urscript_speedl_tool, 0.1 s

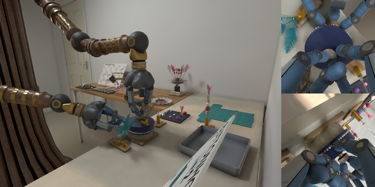R -86 295 616, 93 38 1, 38 -93 0, 0, tips 0 16 153, 28 1 181, 0 -24 112, -27 0 179. L -8 233 613, 0 100 0, -78 0 62, 0, tips 0 35 179, 13 0 180, 0 24 133, -14 0 179. Base. Camera 356, -1 25 97, 100 3 0

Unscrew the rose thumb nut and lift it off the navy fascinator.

speedl(in_tool([0.000, 0.000, 0.000, 0.00, 0.00, 0.00]), a=5) # right
rq_move(255) # right
set_thumb([0.000, 0.000, 0.000]) # right
set_index([0.000, 0.000, 0.000]) # right
set_middle([0.000, 0.000, 0.000]) # right
set_ring([0.000, 0.000, 0.000]) # right
speedl(in_tool([0.000, 0.000, 0.000, 0.02, 0.00, -1.89]), a=5) # left
rq_move(255) # left
set_thumb([0.000, 0.000, 0.000]) # left
set_index([0.000, 0.000, 0.000]) # left
set_middle([0.000, 0.000, 0.000]) # left
set_ring([0.014, -0.003, 0.000]) # left
set_base([0.000, 0.000, 0.00])
